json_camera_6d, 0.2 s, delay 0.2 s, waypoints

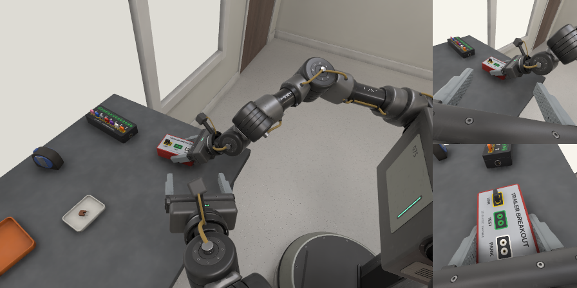R -113 20 853, -79 15 59, 35 -67 65, 70. L -41 74 547, -17 -46 87, 98 1 20, 95. Camera 1524, 5 -68 -73
{"right": {"position": [-0.113, 0.020, 0.853], "rotation": [-0.494, -0.723, -0.483, 0.352, -0.675, 0.648], "gripper": 0.070}, "left": {"position": [-0.041, 0.074, 0.547], "rotation": [0.106, -0.886, -0.451, 0.979, 0.013, 0.204], "gripper": 0.095}}

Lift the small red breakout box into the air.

{"right": {"position": [-0.105, -0.014, 0.815], "rotation": [-0.513, -0.598, -0.616, 0.195, -0.780, 0.594], "gripper": 0.060}, "left": {"position": [-0.054, 0.031, 0.589], "rotation": [0.022, -0.939, -0.344, 0.978, -0.052, 0.204], "gripper": 0.036}}
